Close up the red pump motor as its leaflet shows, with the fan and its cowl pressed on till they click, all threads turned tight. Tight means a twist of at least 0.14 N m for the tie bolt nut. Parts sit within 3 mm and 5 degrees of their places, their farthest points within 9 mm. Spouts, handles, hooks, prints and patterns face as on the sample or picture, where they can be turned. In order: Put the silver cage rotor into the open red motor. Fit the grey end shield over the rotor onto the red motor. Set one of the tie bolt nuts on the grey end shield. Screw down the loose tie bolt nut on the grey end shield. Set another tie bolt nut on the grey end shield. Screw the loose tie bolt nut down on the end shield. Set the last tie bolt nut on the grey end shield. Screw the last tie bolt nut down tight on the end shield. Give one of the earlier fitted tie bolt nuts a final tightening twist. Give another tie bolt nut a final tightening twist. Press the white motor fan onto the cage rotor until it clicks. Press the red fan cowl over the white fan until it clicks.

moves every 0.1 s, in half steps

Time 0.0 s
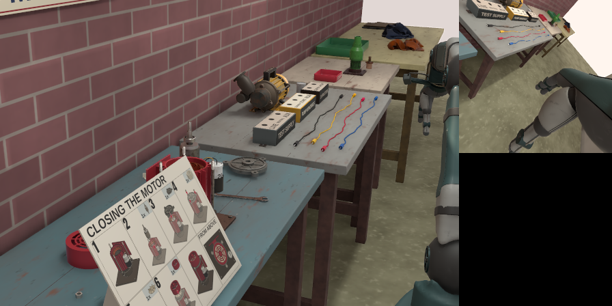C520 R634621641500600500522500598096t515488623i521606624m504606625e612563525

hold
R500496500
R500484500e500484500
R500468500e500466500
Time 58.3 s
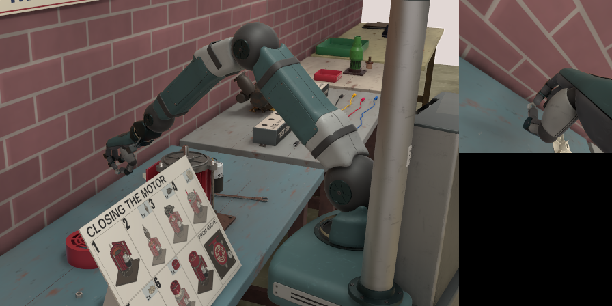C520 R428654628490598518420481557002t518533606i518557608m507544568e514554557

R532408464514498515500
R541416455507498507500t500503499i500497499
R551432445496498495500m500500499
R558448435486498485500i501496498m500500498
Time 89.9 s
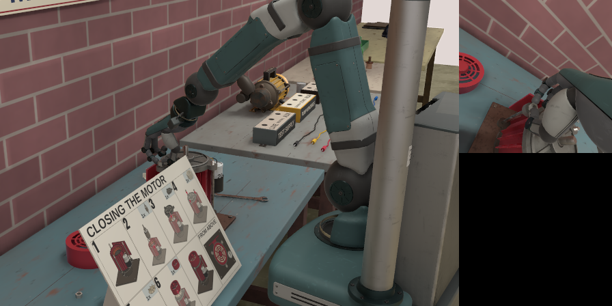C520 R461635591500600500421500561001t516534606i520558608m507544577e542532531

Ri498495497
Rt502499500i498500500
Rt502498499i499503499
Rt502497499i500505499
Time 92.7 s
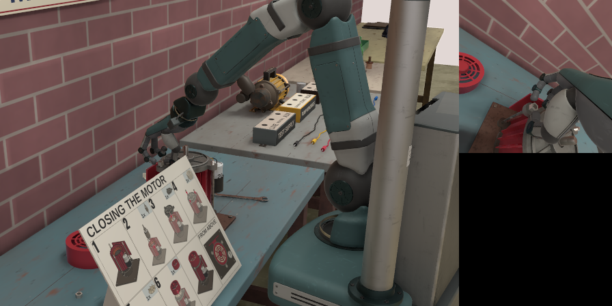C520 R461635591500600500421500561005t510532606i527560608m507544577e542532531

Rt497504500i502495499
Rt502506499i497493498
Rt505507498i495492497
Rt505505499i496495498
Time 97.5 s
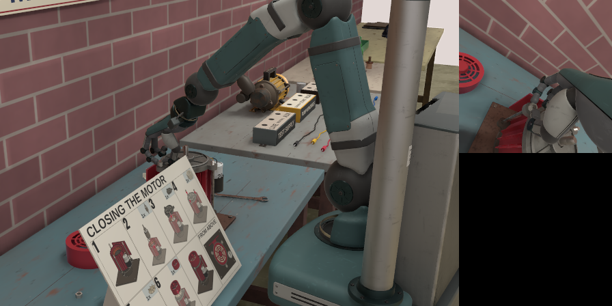C520 R461635591500600500421500561001t513535607i523557608m507544577e542532531

Rt506505497
Rt506505497i498495497
hold
Rt503499500i499501500
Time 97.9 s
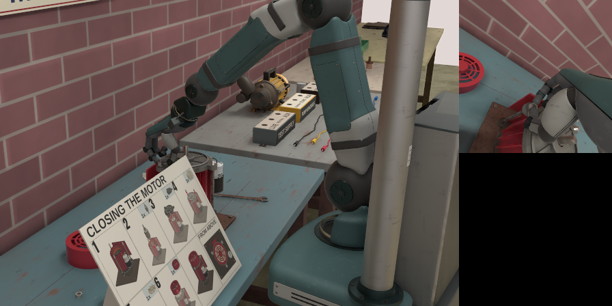C520 R461635591500600500421500561002t518534606i519558608m507544577e542532531

Rt502497499i499504499
Ri499505499
Rt497498500i502503500
Rt492500500i507500500
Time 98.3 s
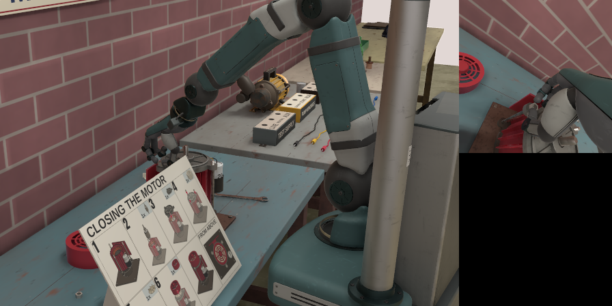C520 R460635591500600500421500561007t518531606i519562608m507544577e542532531

Rt489501500i510497500
Rt491502500
Rt496503500i503495499
Rt501506500i498494499
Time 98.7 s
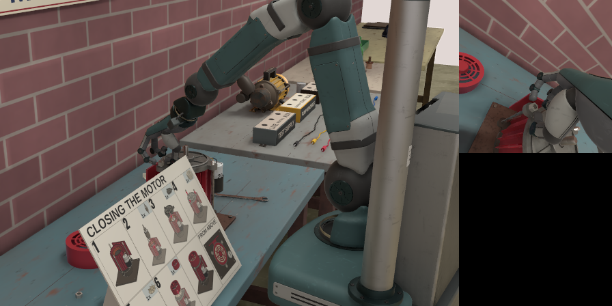C520 R461635591500600500421500561002t508534606i528558607m507544577e542532531

Rt505508499i496492498
Rt505506499
Rt505504499
Rt505504498i496496498
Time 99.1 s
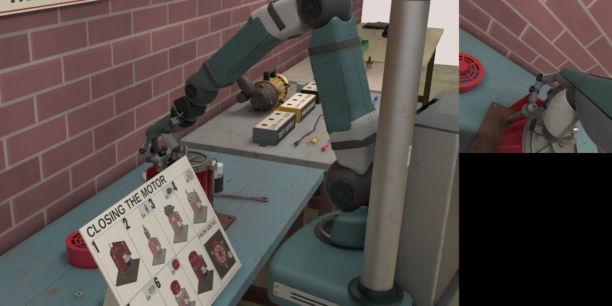C520 R461635591500600500421500561000t510536606i527555608m507544577e542532531

Rt506503498
Rt506503497i495496497
Rt507504497i496496497
Rt507505497i496496497
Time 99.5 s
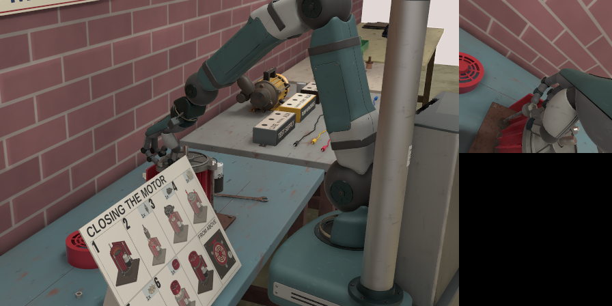C520 R461635591500600500421500561001t515535606i522557608m507544577e542532531

hold
Rt505505497
Rt503499500i499500500
Rt503498499i499503499
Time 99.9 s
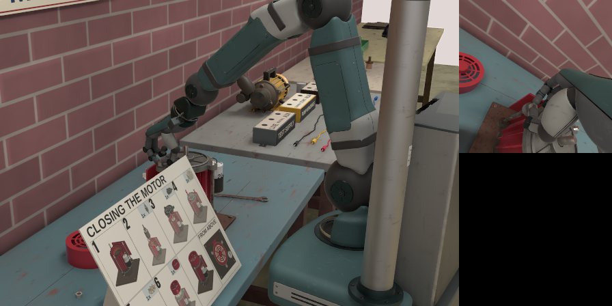C520 R461635591500600500421500561002t519534606i519558608m507544577e542532531

Rt502497499i499505499
Rt499498500i501504500
Rt494499500i505502500
Rt490501500i509498500
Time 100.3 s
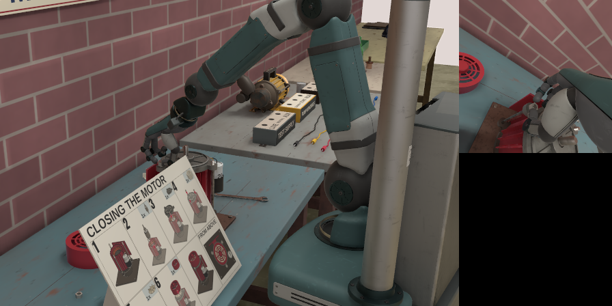C520 R461635591500600500421500561007t516531606i522562608m507544577e542532531

Rt489502500i509496500
Rt493503501i505496500
Rt499505500i500494499
Rt504507499i496493498
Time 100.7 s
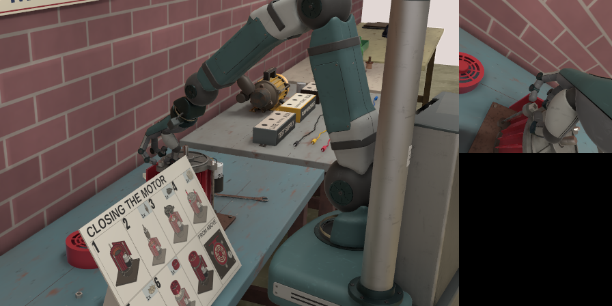C520 R461635591500600500421500561001t508535606i528557608m507544577e542532531

Rt505507498i495493498
Rt505504499
Ri497496498
Rt506504497i497496497
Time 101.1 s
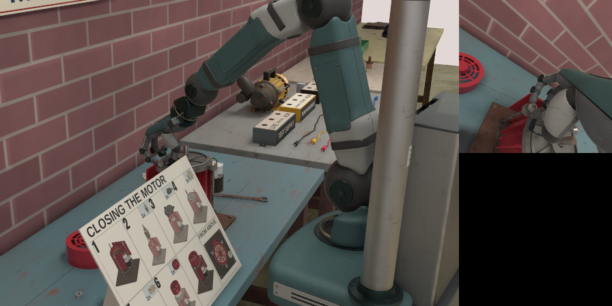C520 R461635591500600500421500561000t510536607i525556608m507544577e542532531

Rt506504497i496496497
Rt507504497i496496497
Rt506504497i496496497
Rt506505497
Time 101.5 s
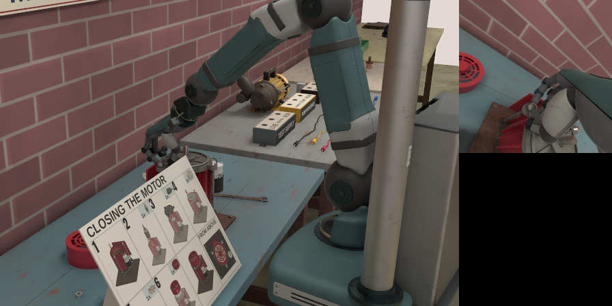C520 R461635591500600500421500561001t516535606i521557608m507544577e542532531

Ri498495497
Rt504505498
Rt503498500i499502500
Rt502497499i499505499
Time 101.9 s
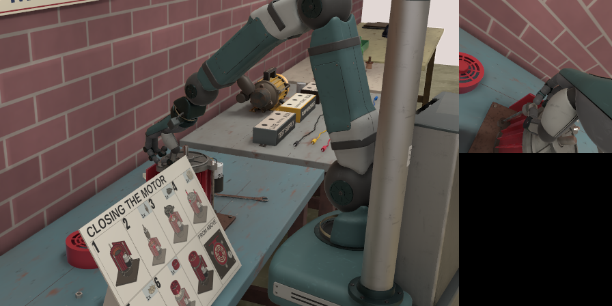C520 R461635591500600500421500561002t518534606i518558608m507544577e542532531

R500502500i500505500
Rt496499500i503503500
Rt492500500i508499500
Rt489502501i510497500
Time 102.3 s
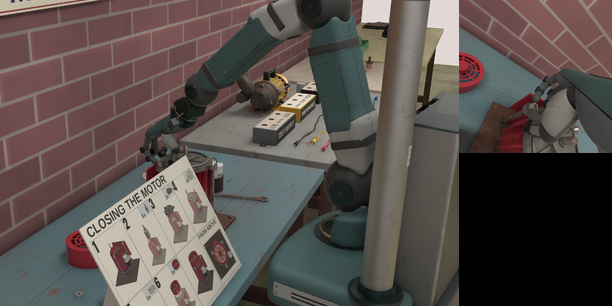C520 R461635591500600500421500561006t514532606i524562608m507544577e542532531

Ri507496500
Rt497504500i502495499
Rt502506499i497493499
Rt504508498i495492498
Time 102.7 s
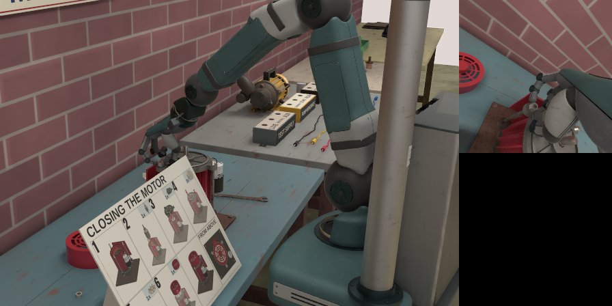C520 R461635591500600500421500561000t509536606i527555607m507544577e542532531

Rt505505499
Ri497496498
Rt506504498i497496497
Ri496496497
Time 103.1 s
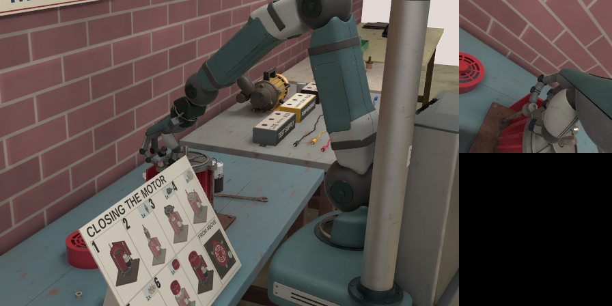C520 R461635591500600500421500561000t511535607i525556609m507544577e542532531

Rt506504497i496496497
Rt507504497i496496497
Ri496495497
Rt505505497i497495497
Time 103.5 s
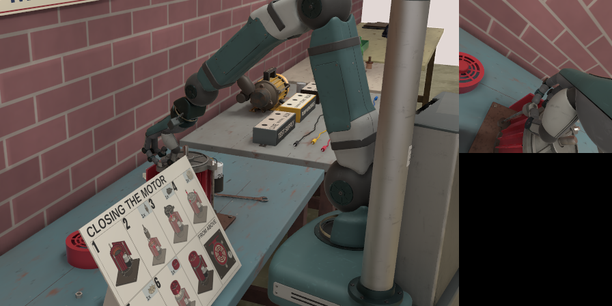C520 R461635591500600500421500561001t517534606i520558609m507544577e542532531

Rt504505497i499495497
Rt502499499i499501499
Rt502498499i499504499
Rt501497500i499505500
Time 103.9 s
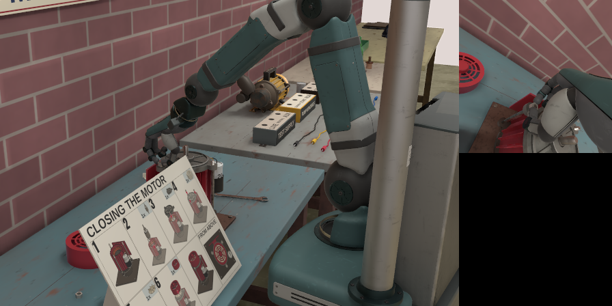C520 R461635591500600500421500561004t519533605i518560608m507544577e542532531

Rt498498500i502503500
Rt493499500i506501500
Rt490501500i510498500
Rt490502500i508496500
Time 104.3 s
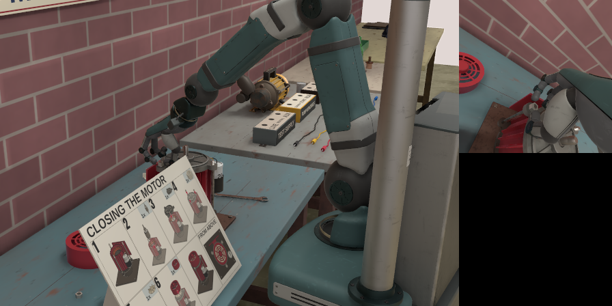C520 R461635591500600500421500561006t513532606i524562608m507544577e542532531

Rt495503500i504495499
Rt500505500i499494499
Rt504507499i496493498
Rt506506499i496494498
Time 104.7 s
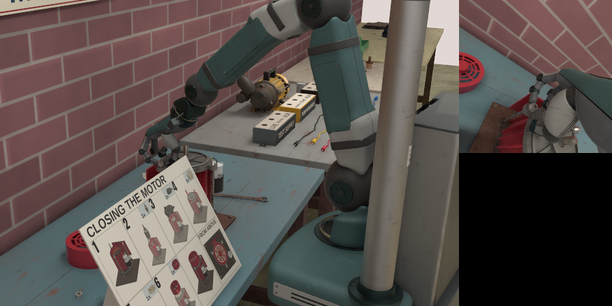C520 R461635591500600500421500561000t509536606i526555607m507544577e542532531

hold
Rt505504498i497496498
Rt505504498i496496498
Rt506504497i496496497
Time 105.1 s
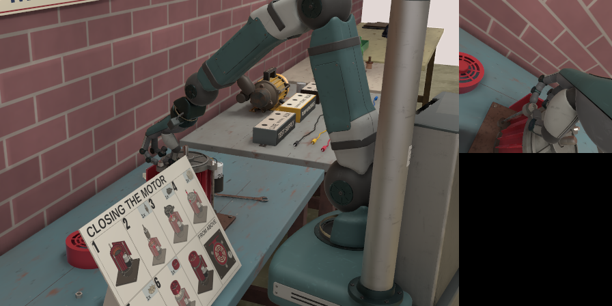C520 R461635591500600500421500561000t511535607i524557608m507544577e542532531

Rt507504497i496496497
Rt507504497i497496497
Ri497495497
Rt505505497
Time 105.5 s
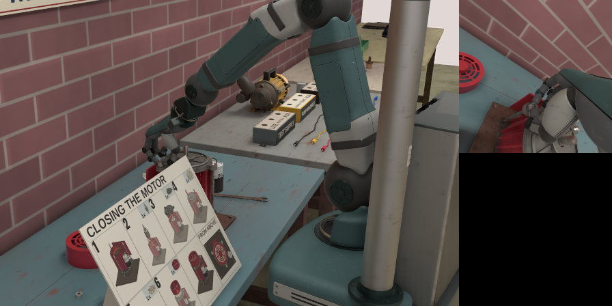C520 R461635591500600500421500561001t517535606i520558608m507544577e542532531

Rt502499500i498500499
Rt502498500i499502500
Rt502497500i499505500
Rt500497500i501504500
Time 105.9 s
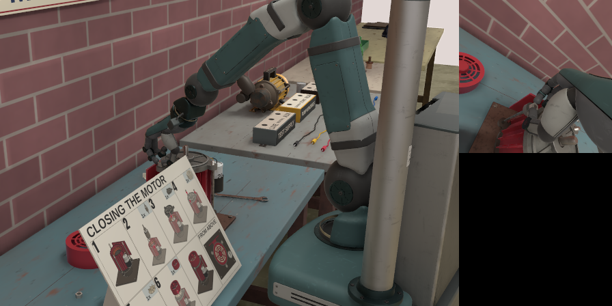C520 R461635591500600500421500561005t519533606i518560608m507544577e542532531

Rt496499500i505502500
Rt491501500i509499500
Rt489502500i509496500
Rt492503500
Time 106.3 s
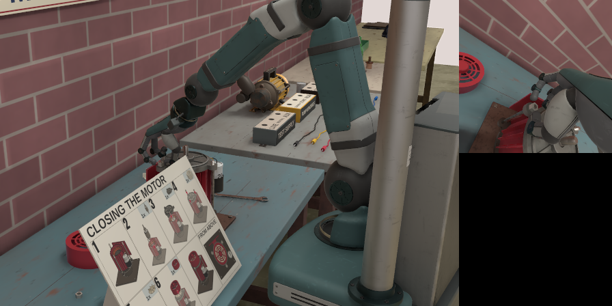C520 R461635591500600500421500561005t511532606i527561608m507544577e542532531

Rt498504500i501495499
Rt503506499i497493498
Rt505507498i495492497
Rt505505499i496495498
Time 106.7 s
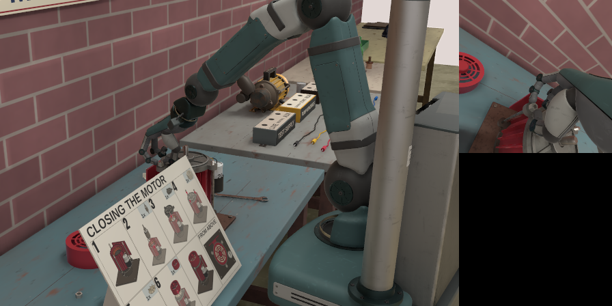C520 R461635591500600500421500561000t509536606i527555607m507544577e542532531

hold
Rt506504498
Ri496496497
Rt507504497
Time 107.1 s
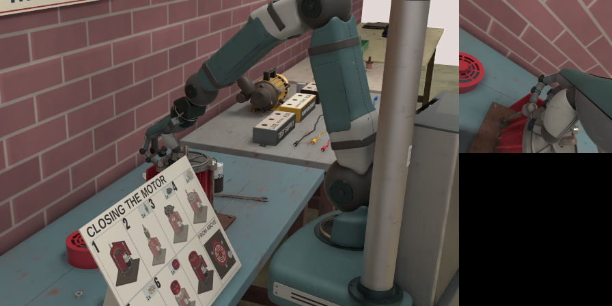C520 R461635591500600500421500561000t512535607i524557608m507544577e542532531

Rt507504497i496496497
Rt506504497i496496497
Rt505505497
hold
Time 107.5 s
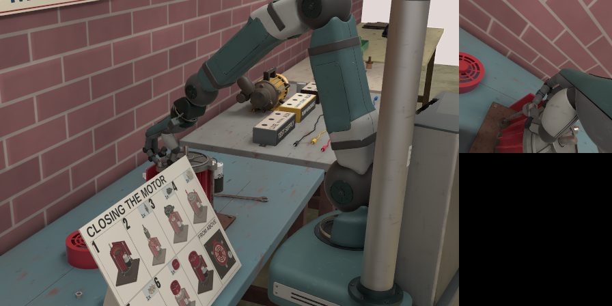C520 R461635591500600500421500561002t517534606i519558608m507544577e542532531

Rt502499500i499501500
Rt502497500i499504500
Ri499505500
Rt498498500i503503500
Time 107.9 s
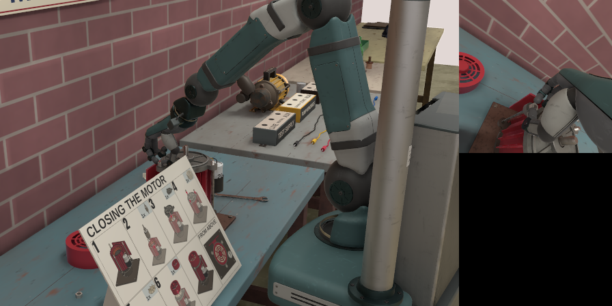C520 R461635591500600500421500561006t519532606i518562608m507544577e542532531

Rt492500500i507500500
Rt489501500i510497500
Rt491502500
Rt496503499i503495499
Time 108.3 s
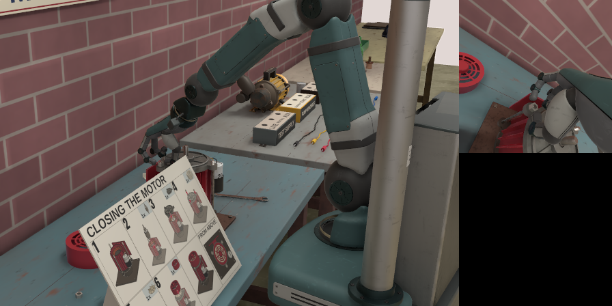C520 R461635591500600500421500561004t508533606i528559608m507544577e542532531

Rt501506499i498494498
Rt505508499i496492498
Rt505506499i496494498
Rt505504499
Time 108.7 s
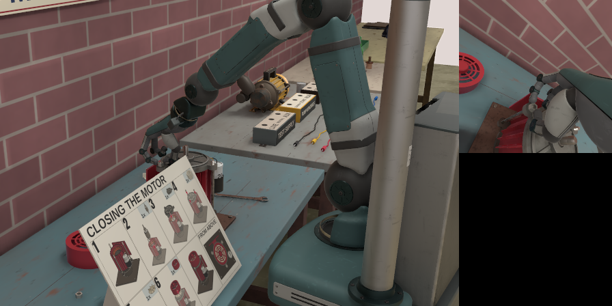C520 R461635591500600501421500561000t509536607i526555608m507544577e542532531

Rt505504498
Rt506503498i496496497
Rt507503497
Rt507504497i495496497
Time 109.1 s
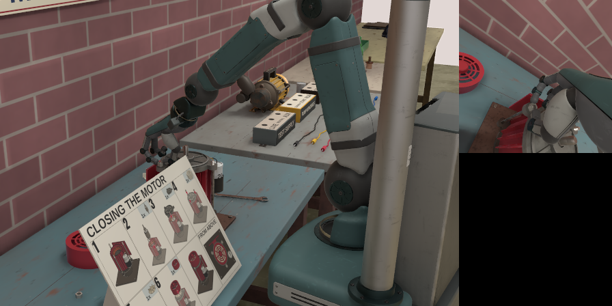C520 R461635591500600500421500561001t513535606i523557608m507544577e542532531

Rt506504497i496496497
Rt506505497
Ri499495497
Rt503499500i499500499
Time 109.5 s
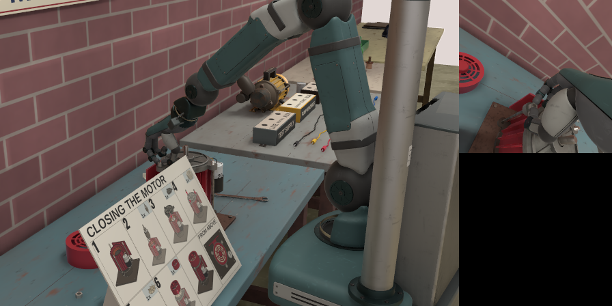C520 R461635591500600500421500561002t518534606i519558608m507544577e542532531

Rt502498500i499503500
Rt502497500i499505500
Rt499497500i501504500
Rt494499500i505501500
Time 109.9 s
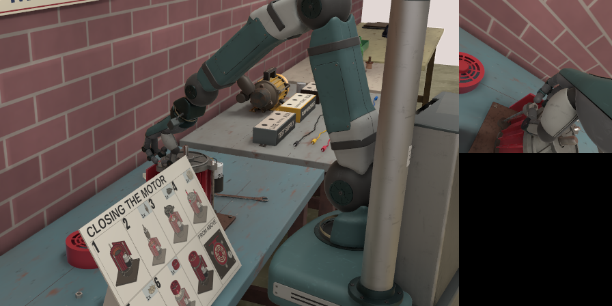C520 R461635591500600500421500561007t519531606i519562608m507544577e542532531

Rt490501500i509498500
Rt489502500i509496500
Rt494503500i505496500
Rt499505500i500494499
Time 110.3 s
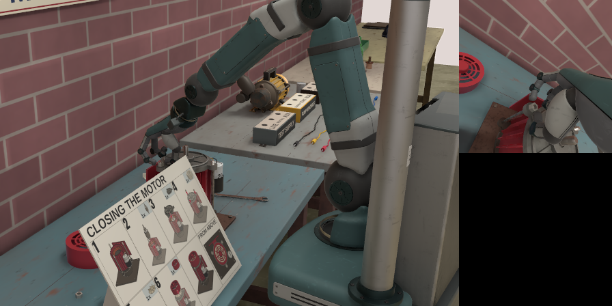C520 R461635591500600500421500561003t508534606i529558608m507544577e542532531

Rt504507499i496493498
Rt505507498i495493497
Rt505504498i497496498
Ri497496498
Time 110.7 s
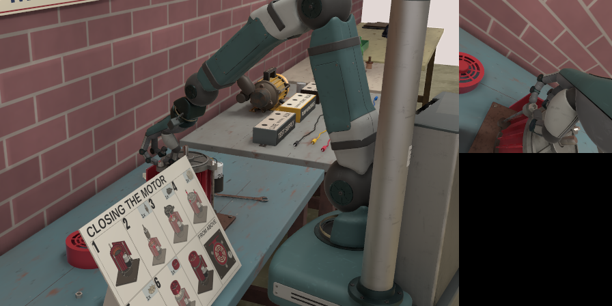C520 R461635591500600500421500561000t510536606i526556608m507544577e542532531

Rt506504498i497496498
Rt506504498i496496498
Rt507504497i496496497
Ri496496497
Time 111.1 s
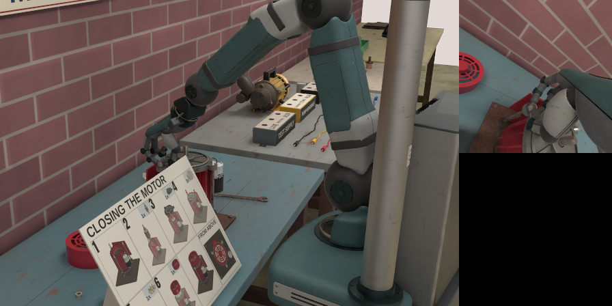C520 R461635591500600500421500561001t515535607i522557609m507544577e542532532

Rt506505497i497496497
Ri498495497
Rt504505498i499495497
Rt502498499i498502499
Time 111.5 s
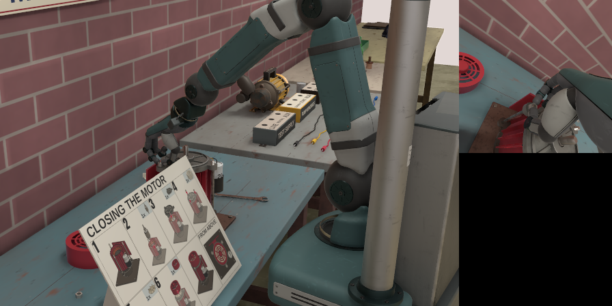C520 R461635591500600500421500561002t518534606i519558608m507544577e542532531

Rt502497499i499505499
Rt501497500
Rt496498500i503503500
Rt492500500i508499500
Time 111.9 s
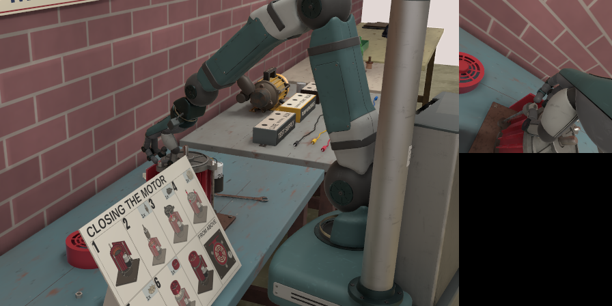C520 R461635591500600500421500561007t518531606i519562607m507544577e542532531

Rt489502500i510497500
Rt492503500i507496500
Rt497504500i502495500
Rt502506500i497493499
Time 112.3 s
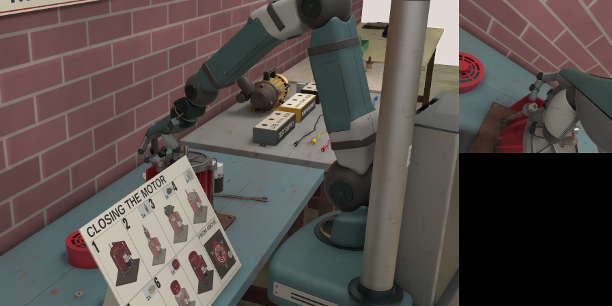C520 R461635591500600500421500561002t508534606i528558608m507544577e542532531

Rt505507499i496492498
Rt505505499i496495498
hold
Rt505504498
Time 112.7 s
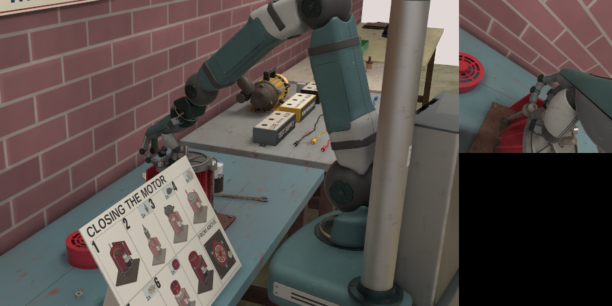C520 R461635591500600500421500561000t510536607i526556608m507544577e542532531

Rt506504498i497496497
Rt506504497i496496497
Rt507504497i496496497
R500502500i496496497
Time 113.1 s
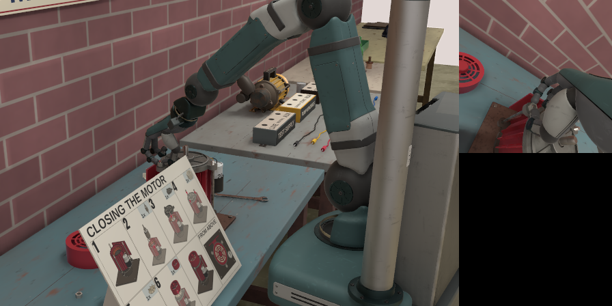C520 R461635591500600500421500561001t514535607i522557608m507544577e542532532

Rt506505497i497495497
Ri498495497
Rt503499500i499501500
Rt502498499i499504499
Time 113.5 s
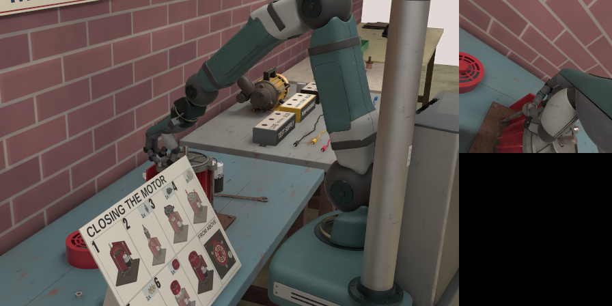C520 R461635591500600500421500561002t519534606i518558608m507544577e542532532

Rt501497500i499505500
Rt498498500i502504500
Rt493499500i506501500
Rt490501500i510498500
